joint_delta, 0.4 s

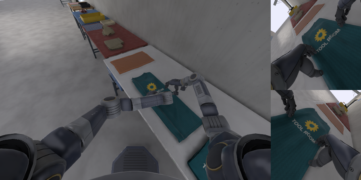R joints 42 51 -48 50 66 -68 -60, 607 -314 853, 1 0 -100, 70 71 0, 69, tips 15 5 125, 21 89 125, 4 89 125, -13 90 122, -27 91 109. L joints -25 58 -72 51 17 -86 97, 501 -149 853, 0 0 -100, -94 -34 0, 70, tips 15 -5 124, 21 -89 125, 4 -89 125, -13 -90 122, -28 -91 108. Torso joints 628. Base. Head 0 52. Camera 110 -2 1483, 62 0 -79, 0 -100 0

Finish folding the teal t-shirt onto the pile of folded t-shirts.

R492489503480500518481500t500500500i500500500m500500500r500499500l500501500 L485492502465495528504501t500500500i500500500m500500500r500500500l500500501 B500500500 E499500
